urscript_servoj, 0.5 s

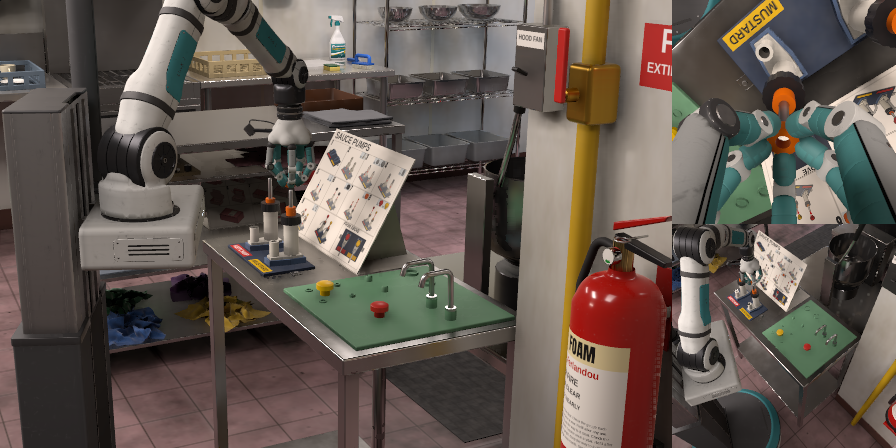R joints -57 27 99 0 54 36, 352 461 209, 0 0 -100, 93 36 0, 18, tips 0 -18 145, 16 -6 145, 10 13 145, -10 14 145, -17 -5 145. Torso joints 744. Base. Camera 297 -1760 756, 7 96 -28, 100 -7 0
servoj([-1.0035, 0.4704, 1.7308, 0.0012, 0.9435, 0.6298])
rq_move(225)
set_thumb([0.000, -0.018, 0.145])
set_index([0.016, -0.006, 0.145])
set_middle([0.010, 0.013, 0.145])
set_ring([-0.010, 0.014, 0.145])
set_little([-0.017, -0.005, 0.145])
set_torso([0.744])
set_base([0.000, 0.000, 0.0000])

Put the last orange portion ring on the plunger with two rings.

servoj([-1.0023, 0.4900, 1.7377, 0.0012, 0.9169, 0.6286])
rq_move(249)
set_thumb([0.000, -0.009, 0.141])
set_index([0.004, -0.004, 0.138])
set_middle([0.003, 0.004, 0.139])
set_ring([-0.004, 0.004, 0.139])
set_little([-0.005, 0.000, 0.138])
